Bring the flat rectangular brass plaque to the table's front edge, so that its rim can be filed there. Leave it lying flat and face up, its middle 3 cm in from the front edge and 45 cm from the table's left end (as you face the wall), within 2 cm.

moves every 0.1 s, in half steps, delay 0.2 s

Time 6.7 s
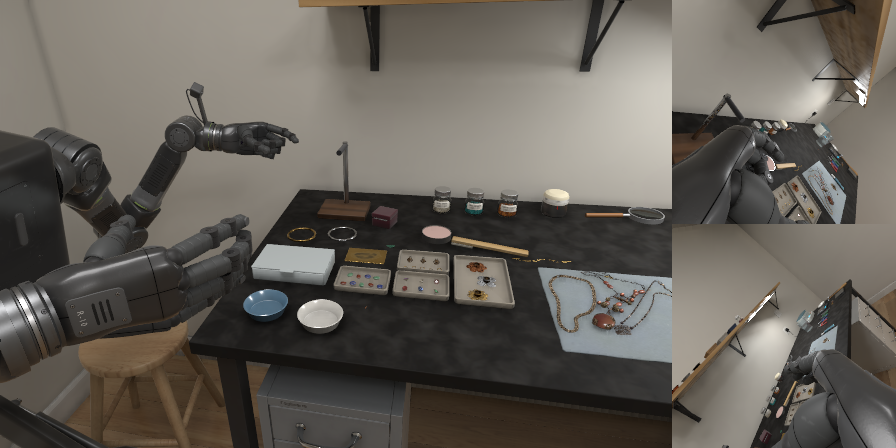C526 R463553356514501599599500486096t515488623i521606624m504606625r487607622l472604602e389614287 L473577499576519438437498422046t515496624i516413622m506456575r490460566l479461560e369630507

L556532483515484530500t500495502i500507497m500500498r500500498l500500499
L554534482517484533500t501500499i500501498m500500499r500500499
L552534483517486533500t499500497
L552534483517486531500t499502497m500500501r500500501
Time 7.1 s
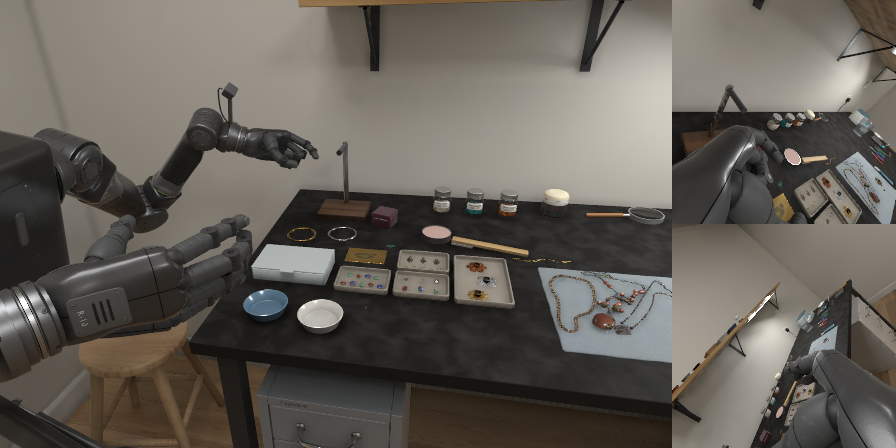C526 R464553357514501599599500486096t515488623i521606624m504606625r487607622l472604602e389614287 L485585496575542449447494416038t515490620i515418619m506456574r490460566l479461559e380620518

L550538481515486530500e567398545
L549538480515486530500e569382541
L540534486515486526500e562386529
L530528493512488523500e554424509
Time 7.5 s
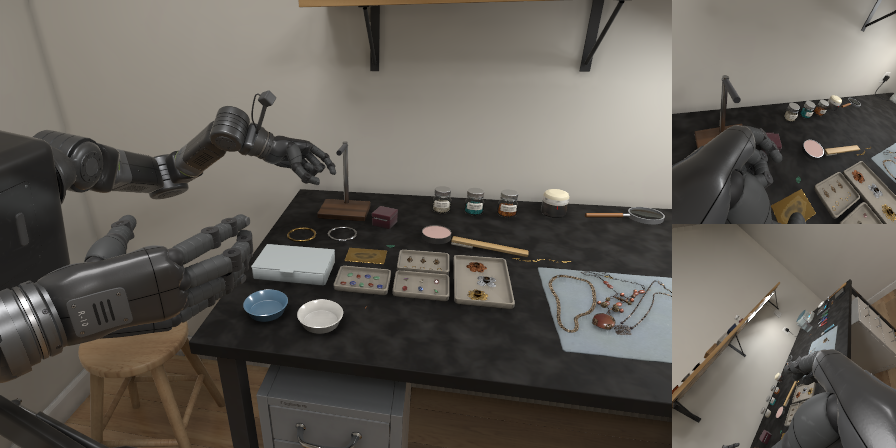C526 R464553357514501599599500486096t515488623i521606624m504606625r487607622l472604602e389614287 L496594493568563462457493410040t515491617i515415617m506456574r490460566l478461559e394603528

L525528495510490520500e554484488
L530538491510490522500
L541550484512490527500e583552447
L547560479515488530500e586550436
